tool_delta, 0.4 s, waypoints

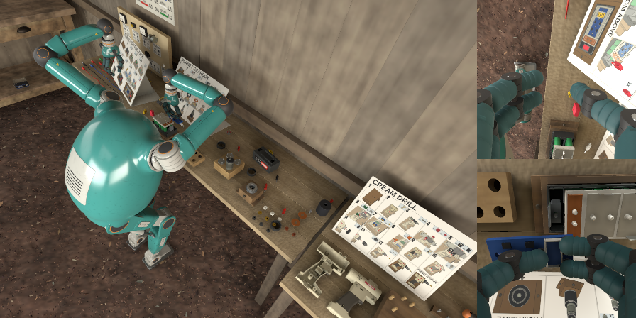R -241 943 1155, -1 100 -1, -75 0 66, 9, tips 0 -16 130, 12 11 131, -12 10 131. L -578 840 1368, 0 100 -1, 63 1 77, 26, tips 0 22 146, 12 -21 146, -12 -21 147. Base. Camera 1075, 8 73 68, 99 -11 0

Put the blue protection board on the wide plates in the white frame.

R514592504499499502491t500505497i500496498m500495498 L500500500500500500499t500500500i500500500m500500500
